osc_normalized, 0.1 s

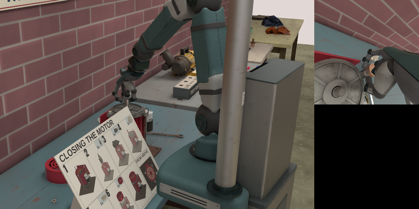R 496 -143 183, -11 4 -99, 93 -34 -11, 3, tips 5 34 106, 29 60 108, 6 45 74. Base. Camera -416 1032 720, 52 -79 -34, -83 -56 2

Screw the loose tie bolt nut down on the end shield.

[0.000, 0.000, 0.000, 0.000, 0.000, 0.000, 1.00, 0.015, 0.017, -0.003, -0.010, -0.018, -0.006, 0.000, 0.000, 0.000, 0.000, 0.000, 0.000]
